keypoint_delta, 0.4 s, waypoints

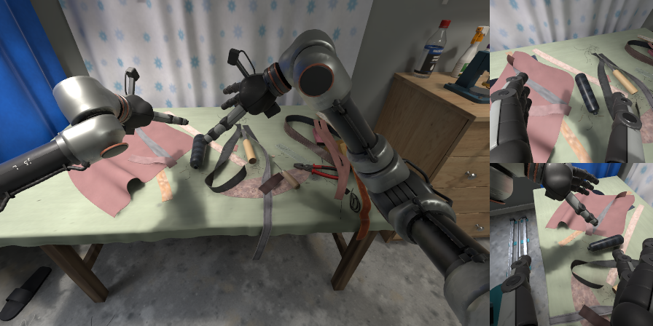R -60 245 475, -77 62 18, 18 -5 98, 126, tips 0 -76 145, 23 102 129, 0 74 147, -23 102 129. L -242 290 582, 19 53 83, 96 7 -26, 126, tips 0 76 145, 23 -74 147, 0 -74 147, -23 -74 147. Base. Head -12 38. Camera 489, 0 62 79, 100 0 0

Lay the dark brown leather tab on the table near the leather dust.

R500500500t500500500i500499500r500499500 L513523485460540503449562424 B500500500
